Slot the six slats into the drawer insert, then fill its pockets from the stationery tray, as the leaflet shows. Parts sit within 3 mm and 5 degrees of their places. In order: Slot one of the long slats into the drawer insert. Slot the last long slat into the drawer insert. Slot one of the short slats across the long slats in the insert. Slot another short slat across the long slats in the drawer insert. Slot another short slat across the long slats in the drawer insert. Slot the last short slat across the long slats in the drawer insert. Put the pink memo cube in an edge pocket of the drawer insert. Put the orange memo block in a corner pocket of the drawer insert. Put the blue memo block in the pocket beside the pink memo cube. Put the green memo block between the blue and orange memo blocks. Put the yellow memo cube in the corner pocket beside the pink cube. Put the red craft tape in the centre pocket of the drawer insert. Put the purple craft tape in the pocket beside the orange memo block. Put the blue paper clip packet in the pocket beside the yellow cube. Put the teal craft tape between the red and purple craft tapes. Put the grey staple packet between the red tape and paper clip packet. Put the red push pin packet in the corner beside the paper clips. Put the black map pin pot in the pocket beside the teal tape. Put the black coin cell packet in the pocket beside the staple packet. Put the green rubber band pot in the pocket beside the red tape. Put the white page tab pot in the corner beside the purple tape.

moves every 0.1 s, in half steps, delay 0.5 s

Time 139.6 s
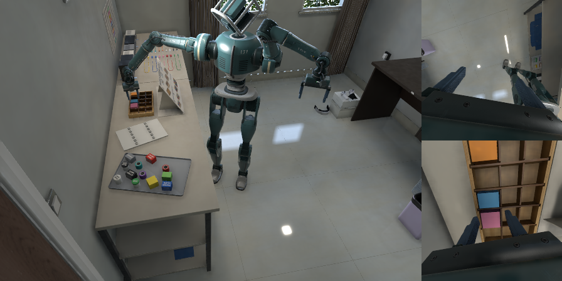C543 R357777654499600499593501537057e411676677 L631699534500600500405500531110e568623570

R544502387500422500500
R543502389500422500500
R544502387498422499503
R544502387498422499500
R543502389500422500500e502544425
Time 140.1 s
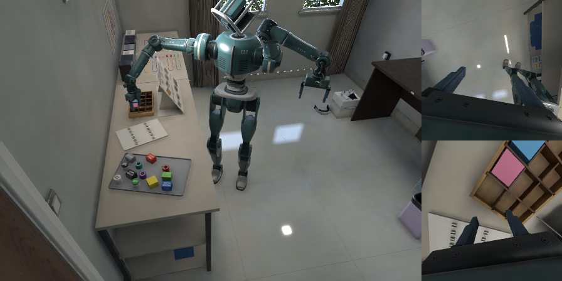C543 R369777623500600499543500590061e410681673 L631699534500600500405500531110e568623570

R544500387500422500500
R544500387499422502500
R543502389499422502500
R538504397500428500500
R535506411500438500500
